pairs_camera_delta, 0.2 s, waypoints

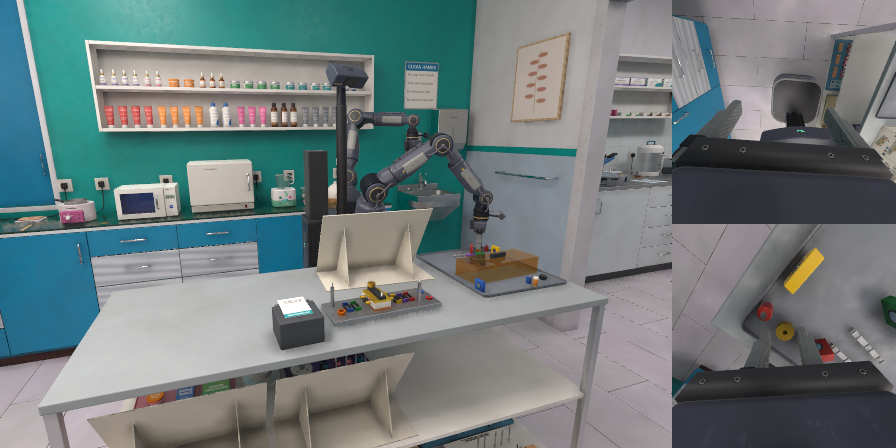R 658 98 1710, 2 97 23, -42 22 -88, 34. L 420 -341 2057, 1 97 23, 26 22 -94, 110. Base. Camera 537, -1 -97 -23

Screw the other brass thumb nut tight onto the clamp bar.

R: position x=+0 y=+13 z=+2 | L: position x=+0 y=+0 z=+0 rotation rx=+0.0 ry=+0.0 rz=-0.1 | base forward=+0 left=+0 turn_left=+0.0
